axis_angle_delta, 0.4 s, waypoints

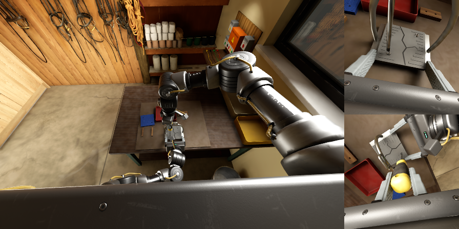R 474 -4 210, 0 0 -100, -96 28 0, 32. L 458 -34 34, 82 1 -57, 1 -100 0, 101. Base. Head -2 55. Camera 122 -3 818, 57 -2 -82, -4 -100 0

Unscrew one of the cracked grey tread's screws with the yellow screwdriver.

right position: 0.2 -0.2 -0.3; rotation: 0.00 0.00 -1.00 32.0; gripper: 0.0
left position: 0.0 0.0 0.0; rotation: 0.02 -1.00 0.02 0.3; gripper: 9.1
base: 0.0 0.0 0.0
